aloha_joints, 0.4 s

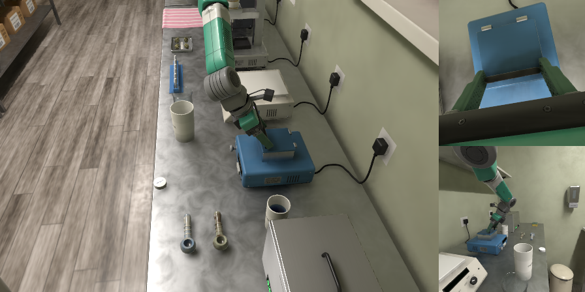R joints 15 79 114 72 -48 -70 -106, 490 -428 145, 57 1 -82, 1 -100 0, 78. Torso joints 472. Camera 293 -1120 771, 6 72 -69, 100 -9 0
[0.257, 1.372, 1.985, 1.259, -0.837, -1.214, -1.854, 0.71, 0.472]

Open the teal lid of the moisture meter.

[0.238, 1.393, 1.952, 1.263, -0.884, -1.220, -1.801, 0.68, 0.472]
